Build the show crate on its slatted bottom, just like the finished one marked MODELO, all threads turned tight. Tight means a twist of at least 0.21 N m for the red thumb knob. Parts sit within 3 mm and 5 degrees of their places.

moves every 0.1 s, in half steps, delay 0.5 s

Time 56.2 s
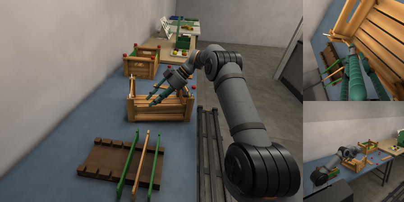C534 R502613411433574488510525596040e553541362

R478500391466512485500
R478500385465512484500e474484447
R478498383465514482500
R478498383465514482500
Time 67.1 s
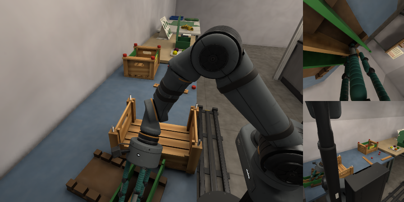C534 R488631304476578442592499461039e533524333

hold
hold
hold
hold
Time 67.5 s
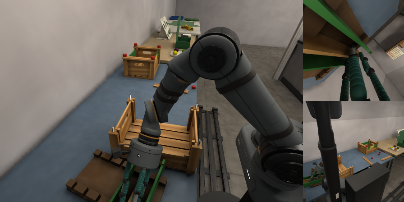C534 R488632304476578442592499461035e533525333

hold
hold
hold
hold
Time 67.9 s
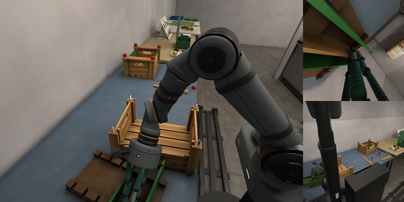C534 R487632304475577442592500460015e533525333

R502472492
R501440496500500498500
R504416511500506498500
R506408530498514502500
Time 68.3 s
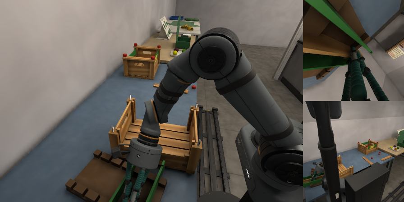C534 R487632304475577442592500460014e533525333

R506414557498518502500
R506428575500518500500
R507444590500518498500
R510454598498518500500
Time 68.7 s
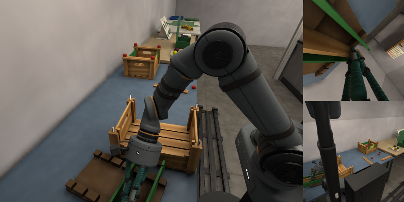C534 R487624304475578443591499460014e539517330

R510464604498518500500
R510470606500518500500
R512476607500518500500
R512478605500518500500
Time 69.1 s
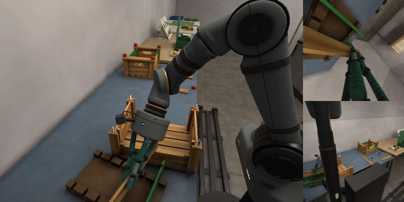C534 R489606316467578447585500447014e550509332

R510480604500518500500
R510480606502520500500
R512480605502520500500
R512478605500518500500e505510544
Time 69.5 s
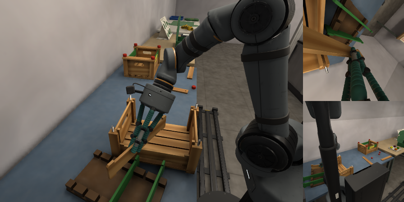C534 R491599336460577451578500437014e553507339

R512478605500518500500
R512480605502520500500
R511480603502520500500
R511478603500518500500
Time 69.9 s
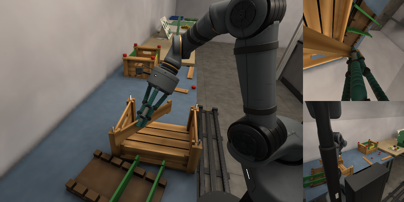C534 R493594362453578458567500426013e555507351

R510478604500518502500
R512480607502520502500
R512478605502520500500
R513478603502520500500
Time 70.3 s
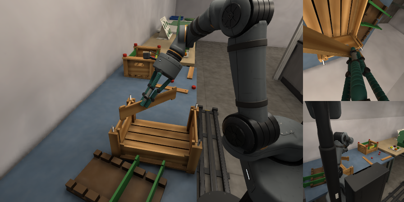C534 R495590382448578464557500418013e555509359

R512480605502520502500
R510478604502520502500
R512478605502520502500
R513480603502520500500
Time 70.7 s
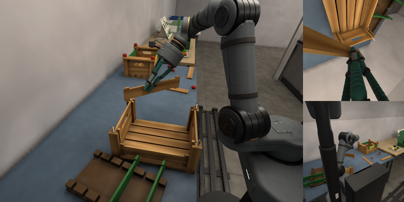C534 R498584408443578473543500410013e556512376

R512482605502520502500
R510484604502520502500
R512490607502520502500
R512498605503520503500
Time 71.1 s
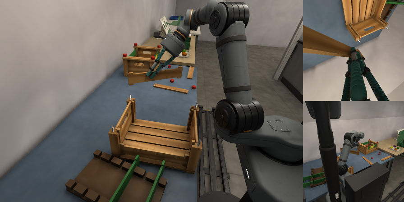C534 R501579432440578481530500405013e558516390

R509514590503518503500e508542557
R507528571502516502500
R501532541502512500500
R501530516
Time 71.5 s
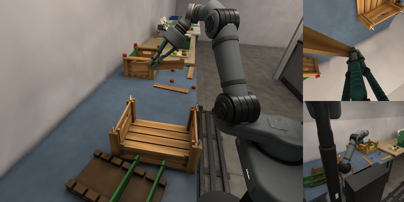C534 R503576455439578490516500401013e561523407

R500526502
R500524498502502500500
R500514500
hold
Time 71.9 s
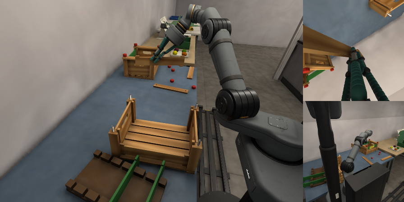C534 R506580473437578498504501400013e562531417

R500500500
hold
hold
hold
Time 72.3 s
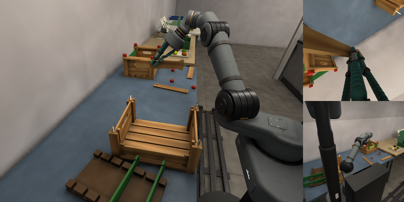C534 R506585474437578500502502400013e562532416

R500496469500502500500
R501492439500504500500
R498488414500506498500
R500488406499506496500
R500490404498506498500
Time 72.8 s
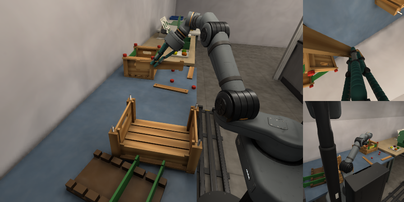C534 R506585474437578500502502400013e562532416

R501490402498506498500
R501488402498508498500
R501488402497508497500
R501490402497506497500
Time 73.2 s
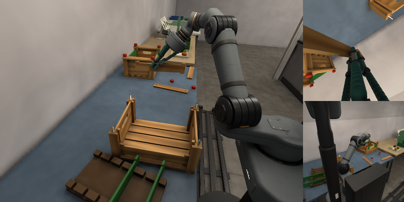C534 R505584460437577504498503400013e561525402

R501492402498506498500
R499492402498506498500
R501494402498506498500
R501502410498506498500
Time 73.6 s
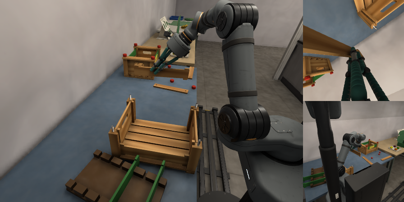C534 R506581436437577508491503400013e561513373

R500506424498504500500
R498514451498502500500
R499520475498502498500
R500522492
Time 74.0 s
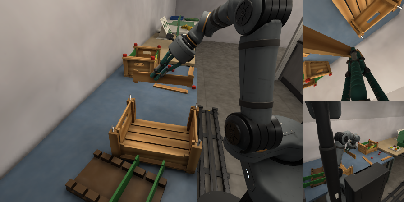C534 R506580414438578511485503401013e564506351

R500520498
R500512498
hold
hold
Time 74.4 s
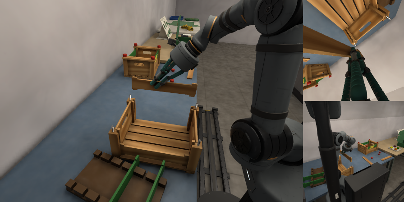C534 R506582403438578513482502402013e566504340

hold
hold
R500500502
hold
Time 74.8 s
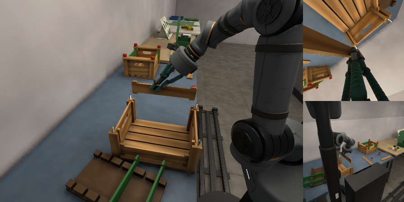C534 R506585402439578513482502402013e566504341

R502500502
hold
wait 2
R498520500498502502500
R498540498495502503500
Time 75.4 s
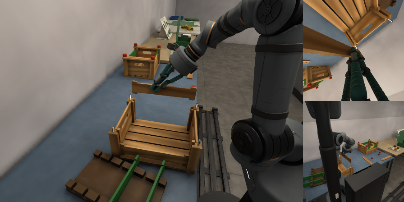C534 R506585402439578513482502402013e566505341

R500544500
R502536500
R500526498
R500520498
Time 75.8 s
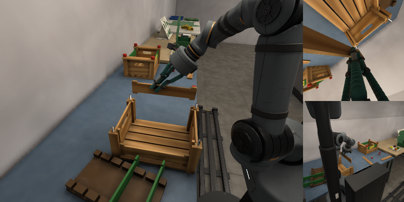C534 R506586402439578513482502402013e566505341

R500518500
R502516500
R502510500
hold
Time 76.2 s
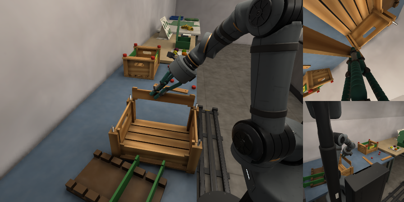C534 R506595402438577512481500402013e565506346

hold
R500524500e502514509
R500550500
R500562500
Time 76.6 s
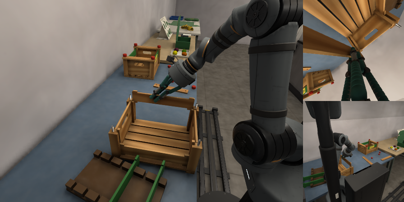C534 R506598402438577512481500402013e565507347

R500566500
R500568500
R500566500
R500562500500502498500
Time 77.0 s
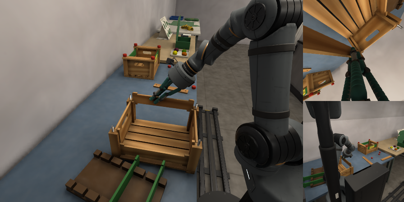C534 R506604402438577511482500402013e564510350

R500554498
R500540498
R502526500
R502512500
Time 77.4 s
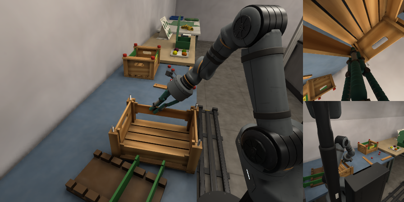C534 R506617402437577511482500402013e563515355

R500504500
hold
hold
R499504512
